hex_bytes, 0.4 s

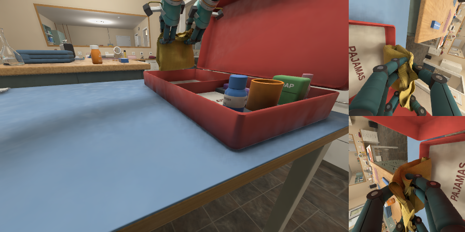R 59 -56 652, -30 61 73, 27 79 -55, 1, tips 0 -14 146, 12 4 147, -12 5 148. L -38 -56 601, -23 60 77, -30 -79 53, 2, tips 0 13 146, 12 -6 148, -12 -6 148. Base. Head 0 24. Camera 130, 0 41 91, 100 0 0

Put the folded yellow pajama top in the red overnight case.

80D8CE8F880A80B7EBFFF8008008008008008008008008008117318F47F47E07F0FFF800800800800800800800800800800800800800800
